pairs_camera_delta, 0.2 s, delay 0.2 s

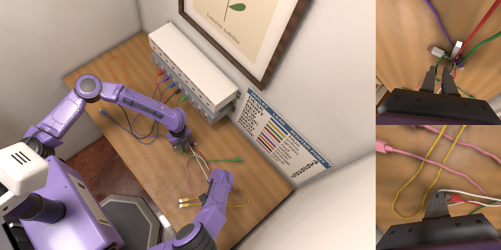R 134 271 1190, 6 33 94, -76 -60 26, 4. L -24 102 1230, 14 61 78, 84 -49 24, 20. Base. Camera 1220, 1 -40 -91

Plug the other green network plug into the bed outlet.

R: position x=+0 y=+0 z=+0 rotation rx=+0.0 ry=+0.0 rz=-0.1 grip=-4 | L: position x=+2 y=-1 z=-7 rotation rx=+3.4 ry=-2.5 rz=+0.0 grip=+4 | base forward=+0 left=+0 turn_left=+0.0
